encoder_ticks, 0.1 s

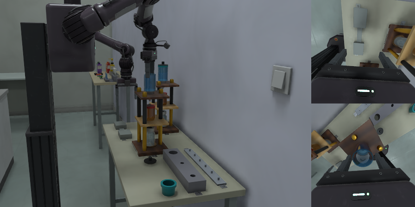R joints 120 2 -109 98 -69 27 35, 413 56 401, 0 -1 -100, -49 -87 1, 73. L joints 89 81 -113 120 -68 -12 37, 342 346 223, 0 0 -100, 100 1 0, 101. Torso joints 860. Base. Camera 56 -1367 602, 26 94 -23, 97 -26 1
3409,2073,805,3160,1268,2353,2443,73,3062,2969,757,3417,1269,1907,2474,101,860,0,0,2048

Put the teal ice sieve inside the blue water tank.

3478,2090,818,3165,1255,2423,2433,81,3062,2969,757,3417,1270,1907,2474,101,860,0,0,2048
